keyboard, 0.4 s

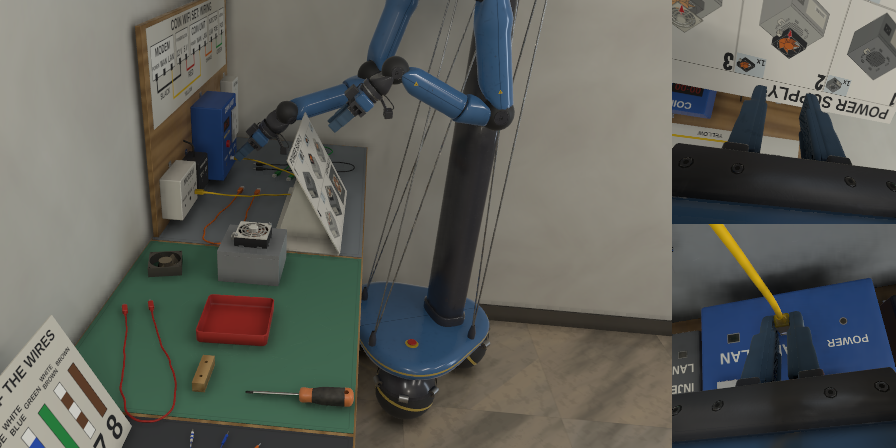R -278 719 1860, -70 71 4, -6 0 -100, 13. L 27 507 1596, -70 71 -4, 5 0 -100, 34. Base. Camera 805, 3 46 89, 100 -6 0

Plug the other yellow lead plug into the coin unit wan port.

R> a4 f1 x13
